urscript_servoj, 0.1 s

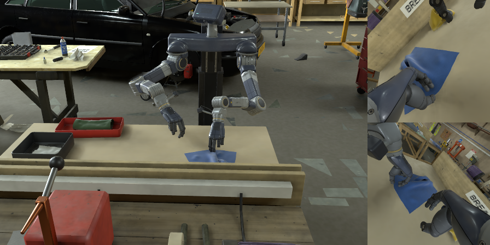R joints 42 74 -71 70 85 -62 -25, 628 -178 933, 7 8 -99, 70 71 11, 38, tips 15 20 125, 24 73 126, 6 73 125, -10 40 66, -22 39 59. L joints 6 52 -51 72 21 -78 34, 598 5 837, -6 1 -100, -98 18 6, 14, tips 15 -32 125, 24 -62 126, 7 -61 126, -10 -40 66, -22 -39 59. Torso joints 528. Base. Camera 2220 -55 1744, -90 -5 -43, -5 100 -1
servoj([0.7377, 1.2945, -1.2427, 1.2280, 1.4906, -1.0752, -0.4291]) # right
rq_move(155) # right
set_thumb([0.015, 0.020, 0.125]) # right
set_index([0.024, 0.073, 0.126]) # right
set_middle([0.006, 0.073, 0.125]) # right
set_ring([-0.010, 0.040, 0.066]) # right
set_little([-0.022, 0.039, 0.059]) # right
servoj([0.0976, 0.9082, -0.8963, 1.2527, 0.3677, -1.3618, 0.5947]) # left
rq_move(217) # left
set_thumb([0.015, -0.032, 0.125]) # left
set_index([0.024, -0.062, 0.126]) # left
set_middle([0.007, -0.061, 0.126]) # left
set_ring([-0.010, -0.040, 0.066]) # left
set_little([-0.022, -0.039, 0.059]) # left
set_torso([0.528])
set_base([0.000, 0.000, 0.0000])

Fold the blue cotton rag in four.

servoj([0.7370, 1.2948, -1.2425, 1.2269, 1.4908, -1.0753, -0.4296]) # right
set_little([-0.021, 0.039, 0.059]) # right
servoj([0.1050, 0.8917, -0.9018, 1.2832, 0.3605, -1.3819, 0.6019]) # left
set_middle([0.007, -0.061, 0.125]) # left
set_ring([-0.010, -0.040, 0.067]) # left
set_little([-0.021, -0.039, 0.060]) # left
